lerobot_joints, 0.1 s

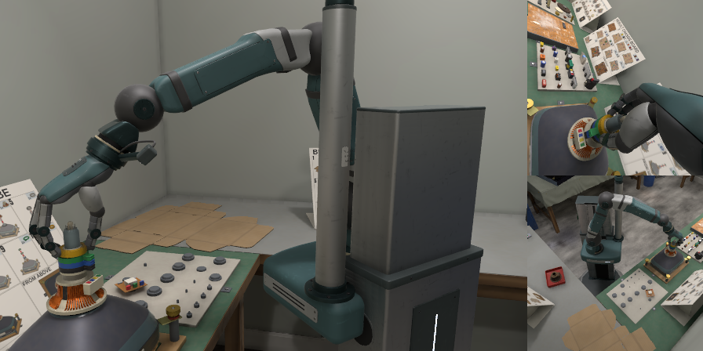R joints -86 12 101 29 0, 87 568 237, 0 2 -100, 7 100 2, 31, tips 15 22 124, 24 68 125, 6 68 125. Torso joints 488. Base. Camera -582 634 473, 83 -51 -21, -52 -85 0
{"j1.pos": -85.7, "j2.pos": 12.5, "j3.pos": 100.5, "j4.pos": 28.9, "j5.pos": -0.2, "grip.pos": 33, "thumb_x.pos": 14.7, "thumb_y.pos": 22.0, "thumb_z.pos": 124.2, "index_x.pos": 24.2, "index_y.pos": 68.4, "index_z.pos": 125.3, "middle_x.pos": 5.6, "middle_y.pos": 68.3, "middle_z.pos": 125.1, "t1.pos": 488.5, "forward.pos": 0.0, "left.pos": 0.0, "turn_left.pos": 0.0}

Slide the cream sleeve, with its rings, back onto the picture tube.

{"j1.pos": -85.8, "j2.pos": 12.4, "j3.pos": 100.4, "j4.pos": 28.9, "j5.pos": -0.2, "grip.pos": 17, "thumb_x.pos": 16.2, "thumb_y.pos": 35.4, "thumb_z.pos": 121.3, "index_x.pos": 22.7, "index_y.pos": 61.9, "index_z.pos": 123.4, "middle_x.pos": 5.6, "middle_y.pos": 62.2, "middle_z.pos": 122.8, "t1.pos": 489.2, "forward.pos": 0.0, "left.pos": 0.0, "turn_left.pos": 0.0}
